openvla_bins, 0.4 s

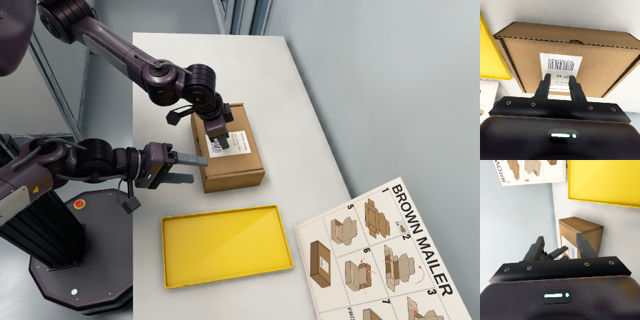R -102 24 670, 82 10 57, -53 54 66, 64. L -45 -59 795, 19 47 86, -23 -84 50, 36. Base. Camera 1589, 16 -54 -83

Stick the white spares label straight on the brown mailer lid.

139 146 112 124 116 135 162 122 134 135 128 128 128 84 128 128 128
